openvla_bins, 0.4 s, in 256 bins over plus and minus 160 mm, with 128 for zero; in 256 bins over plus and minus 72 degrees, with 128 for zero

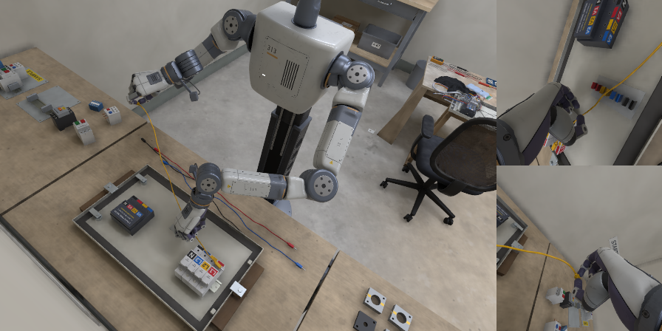R -372 -207 978, -68 40 62, -58 23 -78, 0, tips 18 36 107, 19 55 109, 6 45 62, -10 43 56, -22 42 51. L -170 216 937, 19 72 66, 86 -44 24, 6, tips 17 -32 107, 18 -62 108, 7 -44 74, -9 -40 66, -21 -39 60. Base. Camera 942, 14 -63 -76

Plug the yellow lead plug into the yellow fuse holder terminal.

128 128 128 128 128 128 0 128 128 128 128 128 128 128 128 128 128 128 128 128 128 128 128 129 130 131 131 127 14 128 128 128 128 128 128 128 128 128 128 128 128 128 128 128 128 128 128
